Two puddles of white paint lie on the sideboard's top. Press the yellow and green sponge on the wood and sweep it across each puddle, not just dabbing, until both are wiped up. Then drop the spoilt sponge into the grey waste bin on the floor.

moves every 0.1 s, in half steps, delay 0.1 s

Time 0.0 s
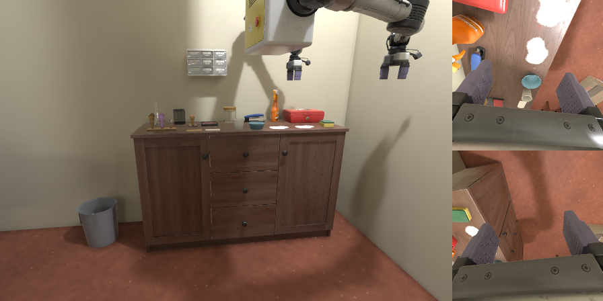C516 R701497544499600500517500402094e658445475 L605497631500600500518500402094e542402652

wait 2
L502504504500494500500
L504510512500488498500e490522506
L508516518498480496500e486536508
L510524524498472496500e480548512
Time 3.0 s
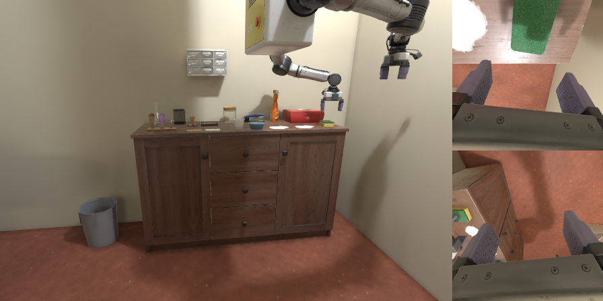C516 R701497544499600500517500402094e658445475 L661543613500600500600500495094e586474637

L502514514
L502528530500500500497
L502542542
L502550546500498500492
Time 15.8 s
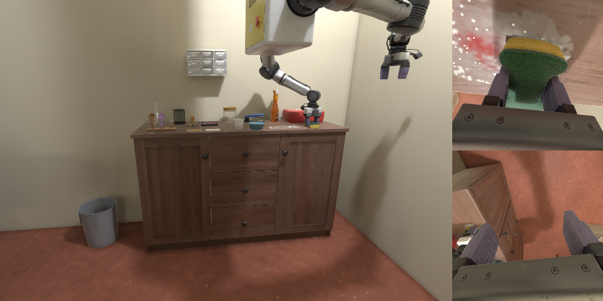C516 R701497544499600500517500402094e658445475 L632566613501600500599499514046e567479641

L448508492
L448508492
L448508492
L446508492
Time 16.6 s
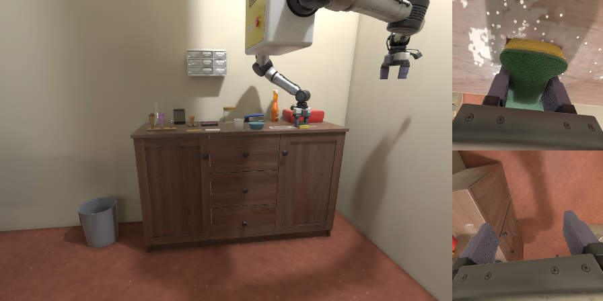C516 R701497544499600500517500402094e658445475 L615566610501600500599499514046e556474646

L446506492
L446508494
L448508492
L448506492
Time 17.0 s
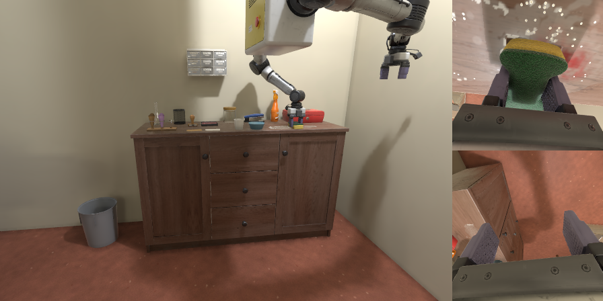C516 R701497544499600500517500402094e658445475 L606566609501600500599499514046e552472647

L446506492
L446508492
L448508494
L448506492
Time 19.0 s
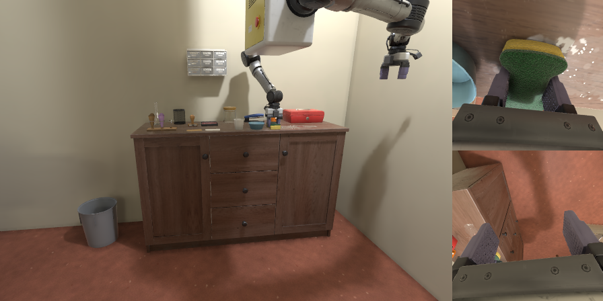C516 R701497544499600500517500402094e658446475 L572566607500600500599500514046e538460651

L498506510
L498506522
L498506530
L500506536
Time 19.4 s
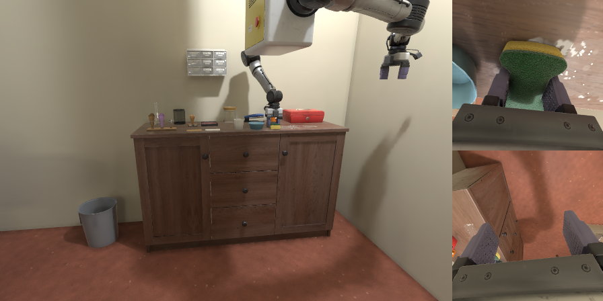C516 R701497544499600500517500402094e658446475 L572566608500600499599500514046e538459651

L502506538
L504506534
L510506532
L520506528
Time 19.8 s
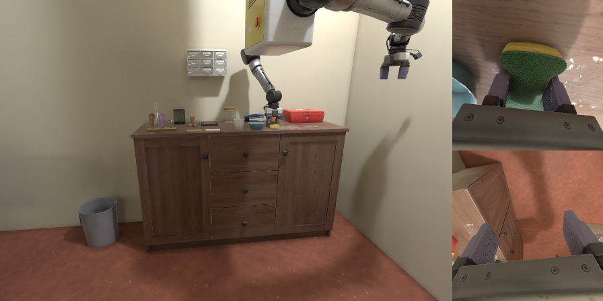C516 R701497544499600500517500402094e658446475 L572567614500600499599500514046e538457652

L532504522
L540504516
L546504510
L548506508
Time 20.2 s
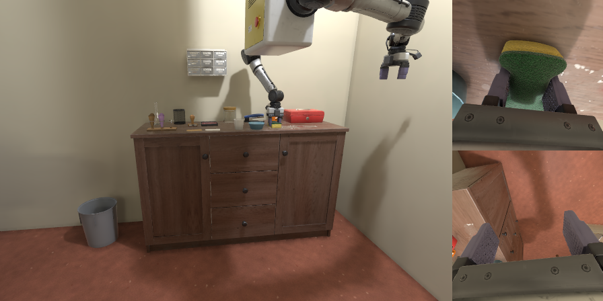C516 R701497544499600500517500402094e658446475 L577567618499600500599501514046e539457652

L548506506
L546504506
L548504504
L548506504
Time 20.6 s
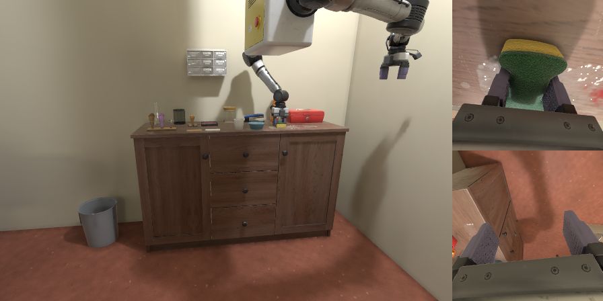C516 R701497544499600500517500402094e658446475 L585567619499600500599501514046e542460652

L548504504
L548504506
L548506506
L548504504
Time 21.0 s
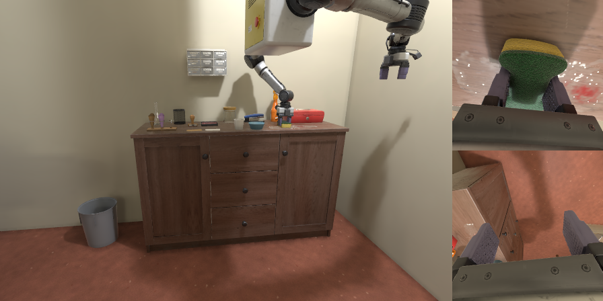C516 R701497544499600500517500402094e658446475 L593567620499600500599501514046e545463651

L548504504
L550504504e526514494
L546506504
L548504504
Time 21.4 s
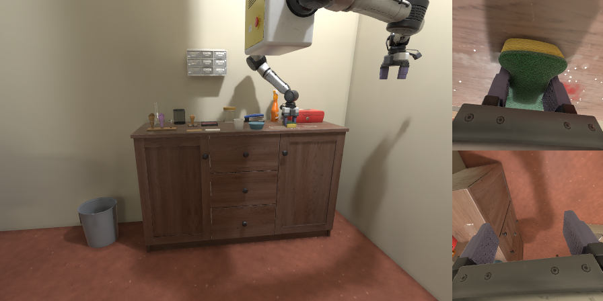C516 R701497544499600500517500402094e658445475 L601567621499600500599501514046e549466650

L546506504
L548504504
L546504504
L546504504
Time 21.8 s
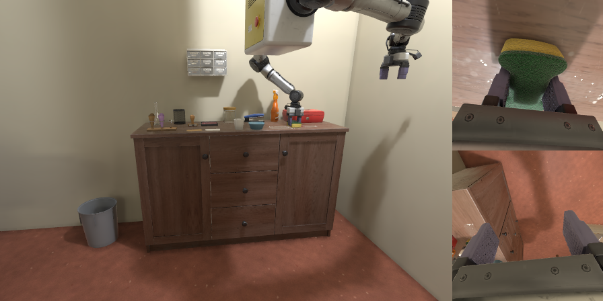C516 R701497544499600500517500402094e658445475 L609567622499600500599501514046e553468649

L546504504
L548504504
L548504504
L546506504
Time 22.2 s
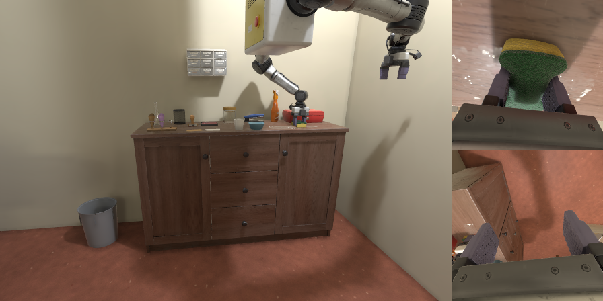C516 R701497544499600500517500402094e658445475 L618567624499600500599501514046e557471647

L544506504
L546500502
L540484502
L536470500
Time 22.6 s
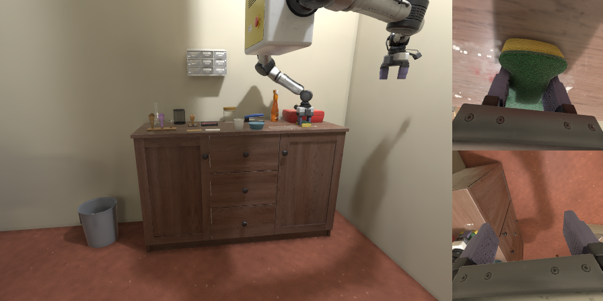C516 R701497544499600500517500402094e658445475 L626566625499600500599501514046e562474645

L552472500
L568488498
L562508496e548518478
L538522496
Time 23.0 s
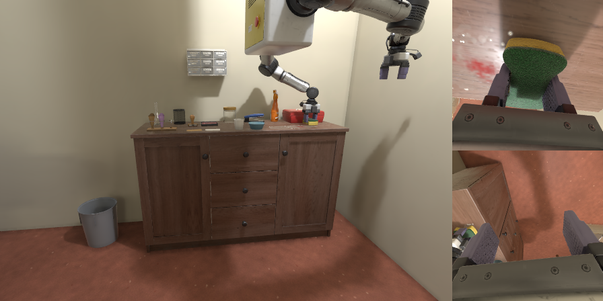C516 R701497544499600500517500402094e658445475 L637562625500600500599500513046e568475643

L514526496
L504522488
L498514482
L496510474
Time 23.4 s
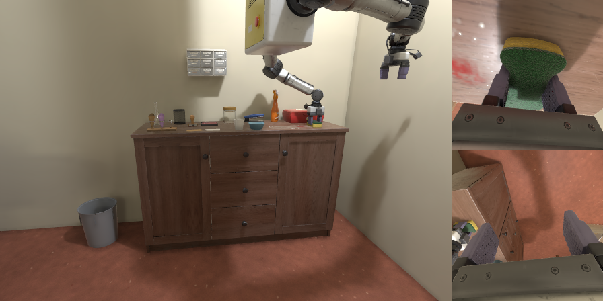C516 R701497544499600500517500402094e658445475 L642566624500600501599500514046e573478640

L494510468
L494508466
L494502470
L494492472
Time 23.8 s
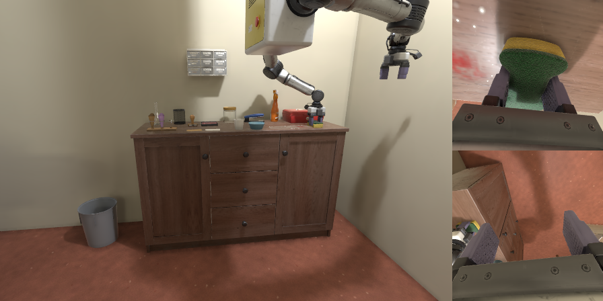C516 R701497544499600500517501402094e658445475 L641566620500600501599500514046e573479639

L494468476
L494444478
L492426464
L488426440
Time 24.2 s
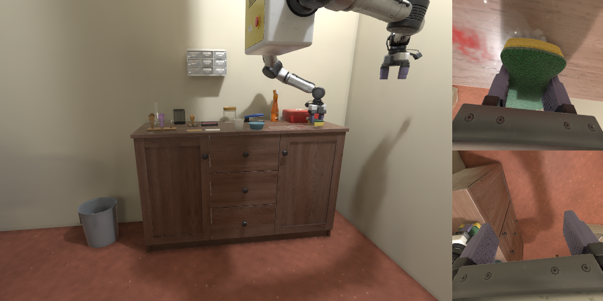C516 R701497544499600500517500402094e658445475 L640560614500600500599500513046e572477641

L484436416e508488504
L484448406
L484452402
L482454402
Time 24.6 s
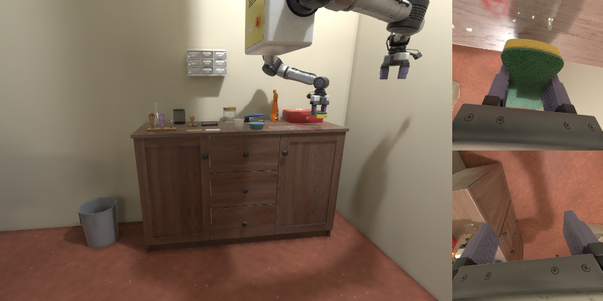C516 R701497544499600500517500402094e658445475 L637546599500600501599500514046e573475642

L484458410
L486464424
L490474444
L494484466
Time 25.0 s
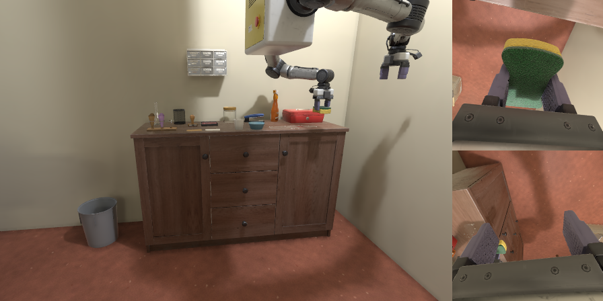C516 R701497544499600500517500402094e658445475 L634537580500600501599500514046e578479638

L498492486
hold
L500500500
hold
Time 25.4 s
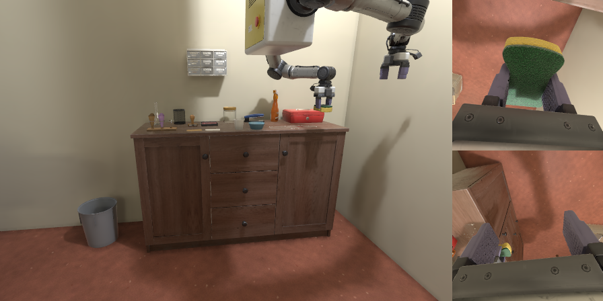C516 R701497544499600500517500402094e658445475 L633535576500600500599500514046e579480636

hold
L500500500 B498500500
B494500499
B489501498
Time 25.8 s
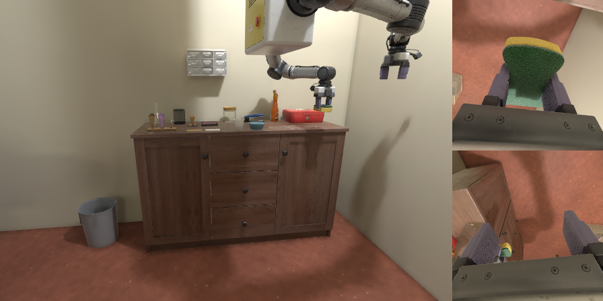C516 R701497544499600500517500402094e658445475 L633535576500600500599500514046e579480636

B485501497
B481500497
B476501496
B472502495
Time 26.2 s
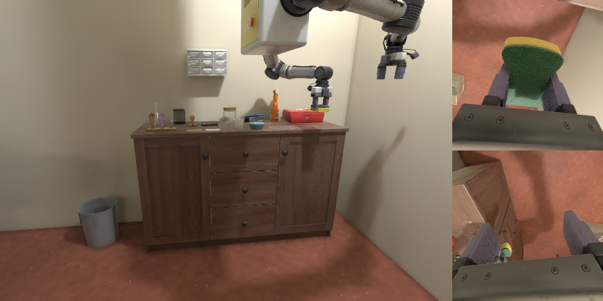C516 R695497542499600500517500401094e652445473 L628535574500600500599500513046e574480635

B468501494
B464500494
B459501493
B455501492
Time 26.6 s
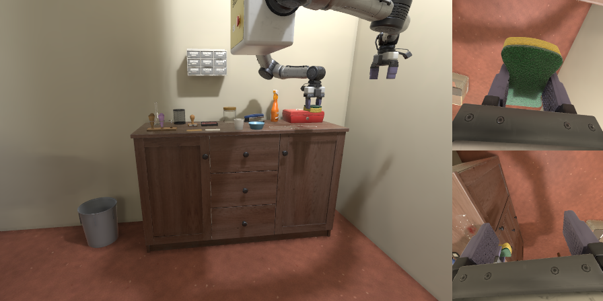C516 R683497538499600500515500401094e638445470 L616535571500600500599500511046e564480633

B453501492
B450500491
B446500490
B442500490
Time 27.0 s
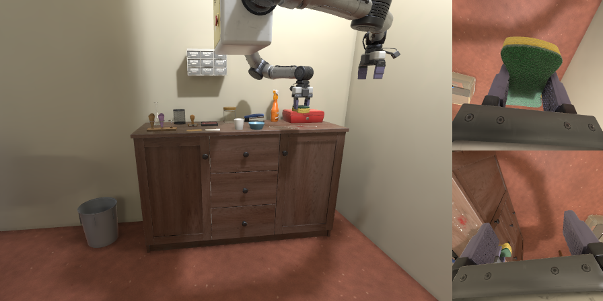C516 R664497532499600500513500401094e618445465 L598535566500600500600500509046e547480630

B439499490
B436499489
B434499488
B432497488
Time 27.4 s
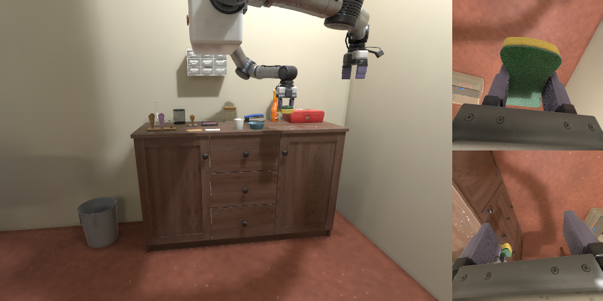C516 R640497523500600500510500400094e592445458 L575535560500600500600500506046e526480625

B430496488
B428496487
B426496487
B424495487
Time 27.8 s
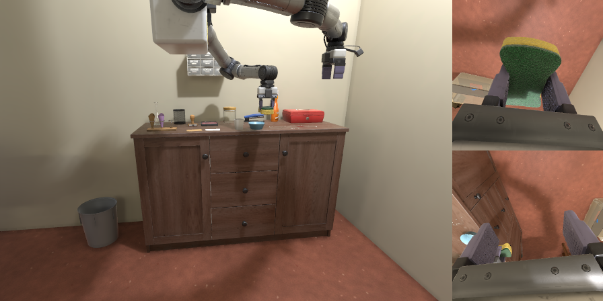C516 R612497514499600500506500400094e561445450 L548535553500600500600500502046e502480619

B424494487
B423493487
B422492487
B422491486
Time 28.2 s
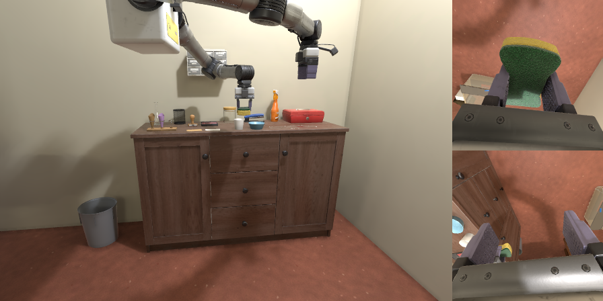C516 R581497504499600500502500400094e528445442 L519535545500600500600500498046e475480613

B422491486
B423490486
B424489487
B424488487
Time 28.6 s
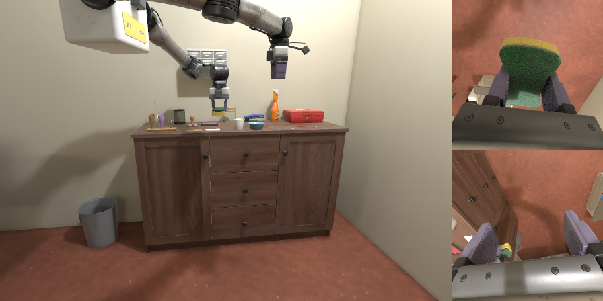C516 R548497493499600501498501400094e493445433 L488535537500600500600500494046e447480607

B425488487
B426488487
B428487487
B431486488
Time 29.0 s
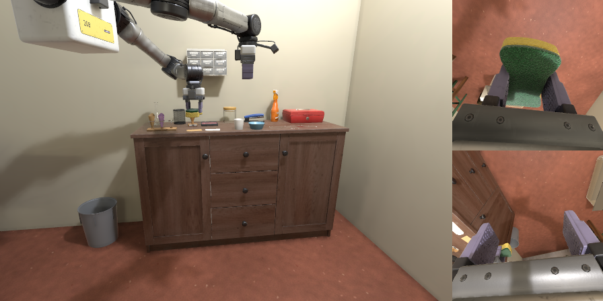C516 R517497482499600500494500400094e459445425 L458535529500600500600500490046e420480600

B433486488
B435487488
B437487489
B440486490
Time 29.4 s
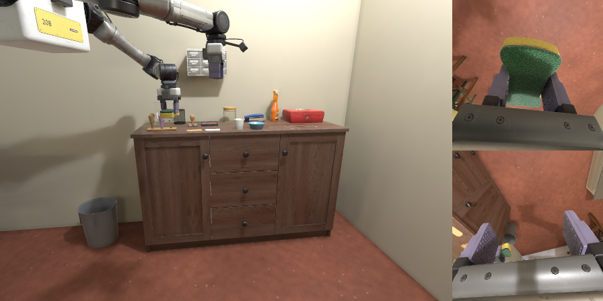C516 R488497473500600500491500400094e428445417 L431535521500600500599500487046e395480594

B443486490
B446487490
B450487491
B453487491
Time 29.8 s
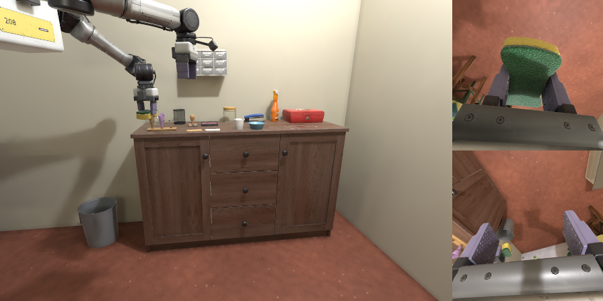C516 R463497465499600500488500401094e402445411 L408535515500600500599500484046e374480589

B456489492
B460490493
B465490494
B468490494
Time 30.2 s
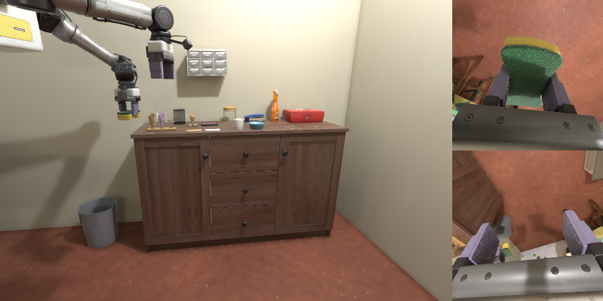C516 R444497459499600501485501401094e381445406 L389535510500600500598500482046e358480584

B472492495
B476493496
B480494496
B484495497
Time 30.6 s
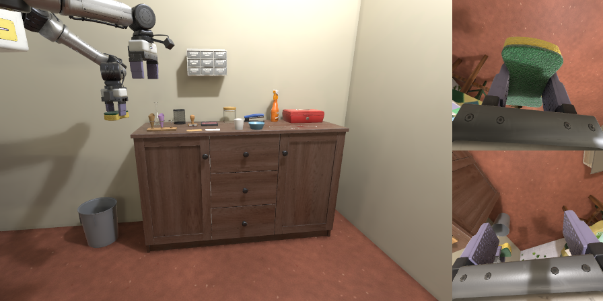C516 R431497454499600501484500401094e368445403 L377535506500600500598500480046e347480581

B489497498
B493498499
hold
hold
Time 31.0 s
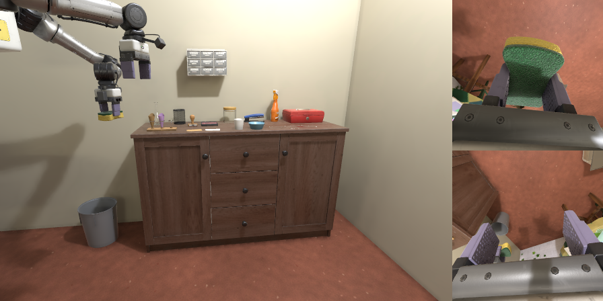C516 R426497453500600501483500401094e362445402 L372535505500600500598500479046e342480580

hold
hold
hold
hold
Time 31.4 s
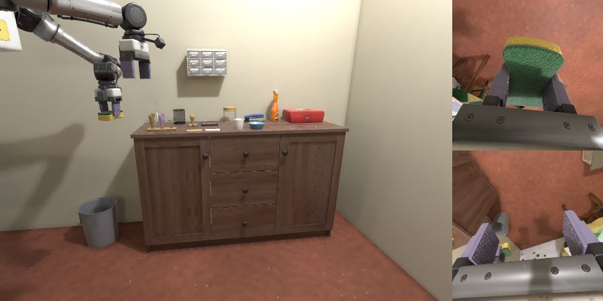C516 R426497452500600501483500401094e362445402 L373535505500600500598500479046e342480580

R500504500 L500504500
R500514500e500514500 L500512500e500514500
R500524500e500526500 L500524500e500526500
R500532500e500534500 L498532500e500534500
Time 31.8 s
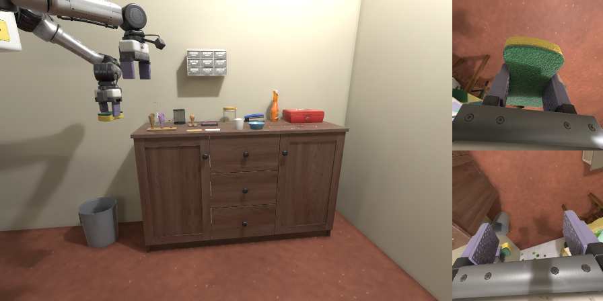C516 R426498452500600501483500401094e362446402 L373536505500600500598500479046e342481580

R500538500e500538500 L500540500e500538500
R500548500e500544500 L500548500e500544500
R500554500e500548500 L500554500e498548498
R500552500e500548502 L500550500e498546500
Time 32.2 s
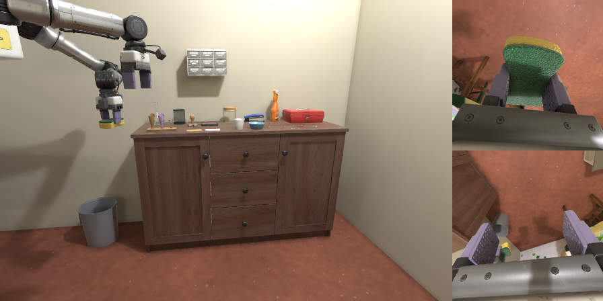C516 R426507452500600501483500401094e362455402 L373545505500600500598500479046e342489580

R500544500e500544500 L500544500e500544500
R500540500e500544498 L500542500e500542500
R500542500e500544500 L500542500e500542500
R500542500e500540500 L500540500e500542500
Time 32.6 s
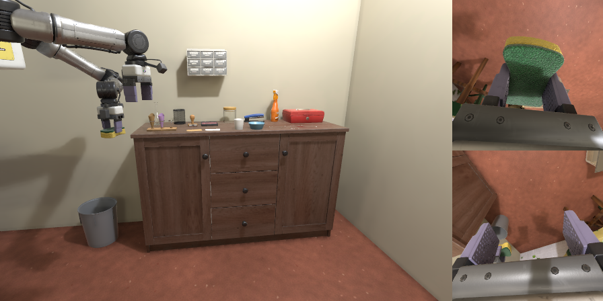C516 R426517452500600500483500401094e362464402 L373555505500600500598500479046e342499580

R500544500e500542500 L500542500e500544500
R500544500e500544500 L500544500e500544500
R500542500e500544500 L500542500e500542500
R500540500e500540500 L500540500e500542500
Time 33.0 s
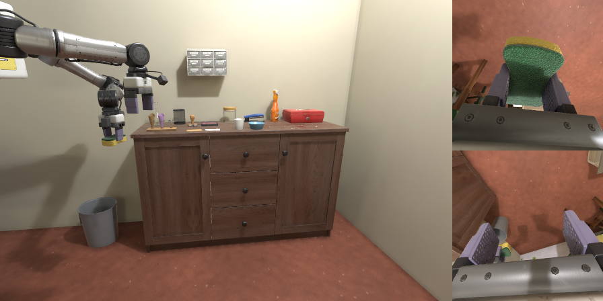C516 R426526452500600500483500401094e362473402 L373564505500600500598500479046e342508580

R500542500e500542500 L500540500e500542500
R500540500e500542498 L500542500e500542500
R500542500e500542500 L500542500e500542500
R500544500e500542500 L500544500e500542500
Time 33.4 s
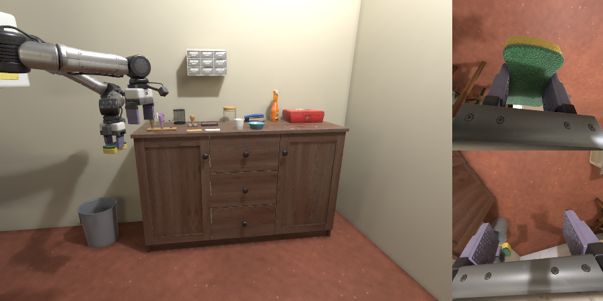C516 R426535452500600501483500401094e362482402 L373573505500600500598500479046e342517580

R500542500e500542500 L500540500e500542500
R500540500e500542500 L500540500e500542500
R500542500e500542500 L500542500e500542500
R500542500e500542500 L500542500e500542500
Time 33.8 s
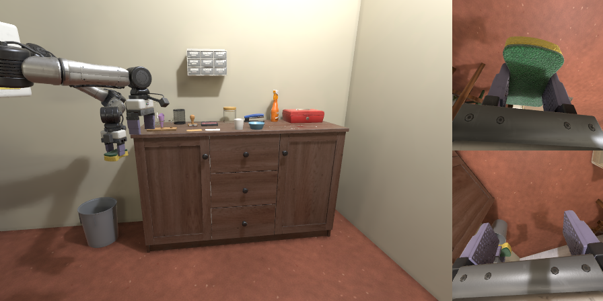C516 R426544452500600500483500401094e362491402 L373581505500600500598500479046e342525580

R500540500e500542500 L500540500e500540500
R500538500e500540500 L500538500e500538500
R500538500e500538500 L500538500e500538500
R500538500e500538500 L500538500e500538500
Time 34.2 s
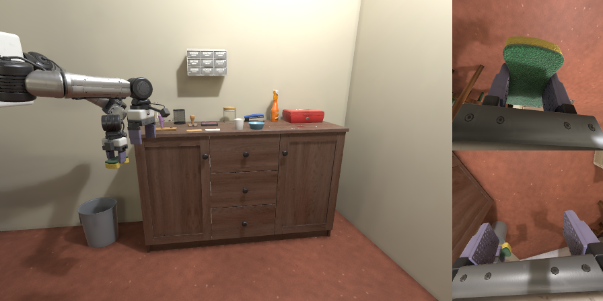C516 R426552452500600500483500401094e362500402 L373590505500600500598500479046e342534580

R500536500e500536498 L500536500e502538500
R500530500e502534498 L500528500e502536502
R500520500e502526498 L500518500e502526502
L500510500e502512500
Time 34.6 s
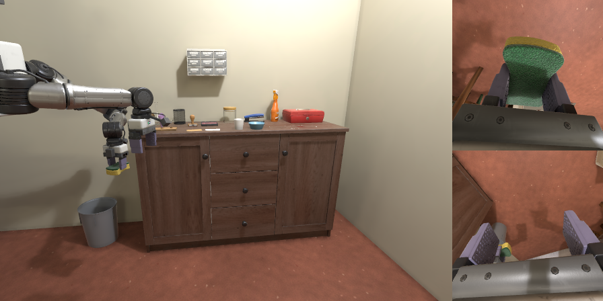C516 R426560452500600500483500401094e362508402 L372597505500600500598500479046e342542580

Le500502500
hold
hold
L500500500
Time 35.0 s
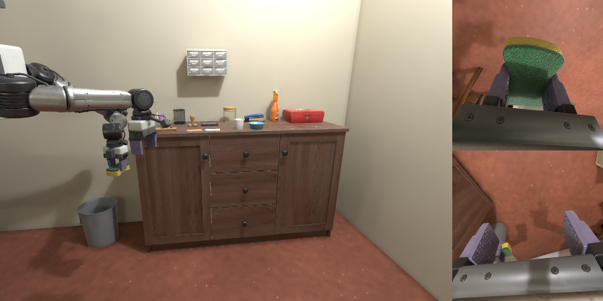C516 R426561452500600501483500401094e362509402 L372599505500600500598500479046e342543580

hold
L490508512
L476518530502500500500
L456532552504500500500
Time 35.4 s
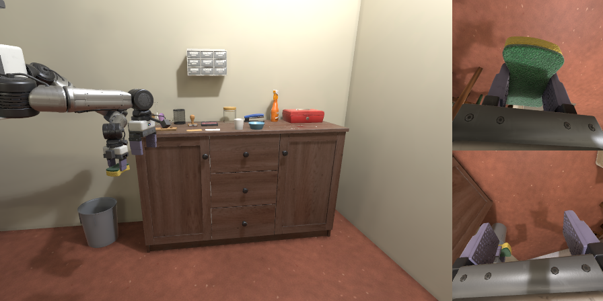C516 R426561452500600500483500401094e362509402 L372599505500600500598500479046e342543581

L442540568506500500500
L434546576506500500500
L432548578506500500500
L434548578506500502500
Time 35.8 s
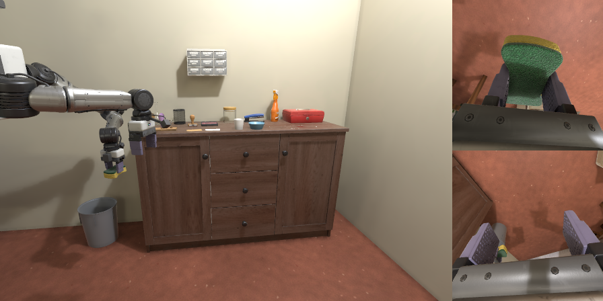C516 R426561452500600501483500401094e362509402 L361607518500600504598500479046e332540590

L434548578506500502500
L434548578506500500500
L432548578506500500500
L432546578506500500500
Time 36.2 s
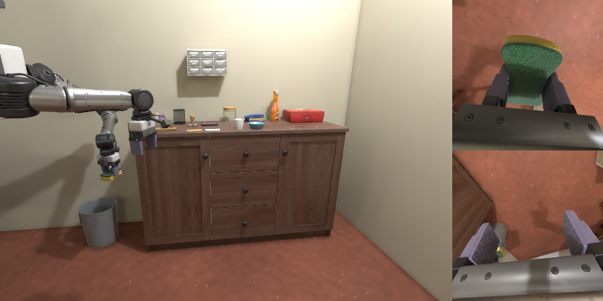C516 R426561452500600501483500401094e362509402 L347617535500600508598502479046e321535599

L432546578e468466526
L434546578506500500500
L434548580506500502500
L432548578506500502500
